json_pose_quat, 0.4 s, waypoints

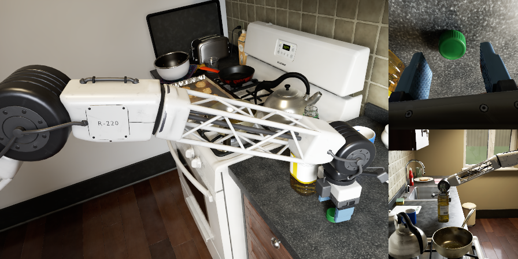R 1067 -220 960, 0 0 -100, -20 -98 0, 62. Camera 635 -596 1556, 22 82 -52, 93 -35 -15
{"arm": {"position": [1.067, -0.220, 0.960], "rotation": [0.000, -0.995, 0.102, 0.002], "gripper": 0.062}}

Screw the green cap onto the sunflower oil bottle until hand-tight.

{"arm": {"position": [1.071, -0.220, 0.932], "rotation": [0.002, -0.995, 0.102, 0.000]}}
